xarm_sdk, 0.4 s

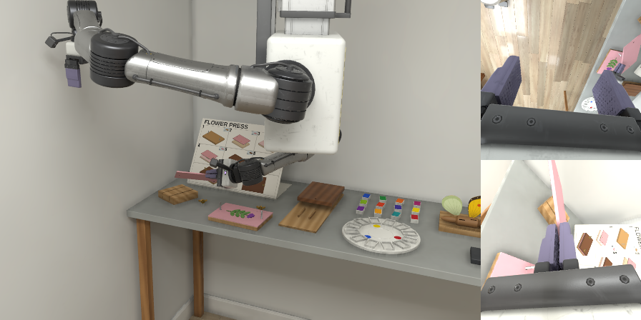R 309 -349 181, 85 -45 -26, 1 -48 87, 3. L 595 -18 560, 4 -6 -100, -27 -96 5, 94. Base. Camera -1 1304 774, 12 -95 -30, -99 -13 1
right.set_servo_cartesian([309.3, -348.9, 180.6, 106.4, -24.2, 55.0])
right.set_gripper_position(28)
left.set_servo_cartesian([595.3, -17.5, 560.4, 177.1, -2.9, -15.8])
left.set_gripper_position(850)
base.move(0.0, 0.0, 0.0)

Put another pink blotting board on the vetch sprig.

right.set_servo_cartesian([236.9, -322.8, 126.1, 101.8, -12.2, 31.4])
right.set_gripper_position(0)
left.set_servo_cartesian([595.2, -17.6, 560.1, 177.1, -3.0, -15.8])
base.move(-0.2, 0.1, 0.0)
